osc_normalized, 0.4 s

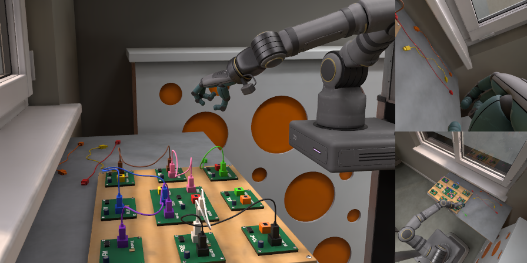R 459 101 954, 6 -44 -90, 85 -44 27, 12, tips 14 22 90, 14 57 91, 6 36 62. Base. Camera 660 1149 1133, -16 -96 -22, -99 16 -1

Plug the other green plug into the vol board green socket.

[0.018, -0.086, -0.213, -0.259, 0.265, 0.261, 0.71, 0.000, 0.000, 0.000, 0.000, 0.000, 0.000, 0.000, 0.000, 0.000, 0.000, 0.000, 0.000]
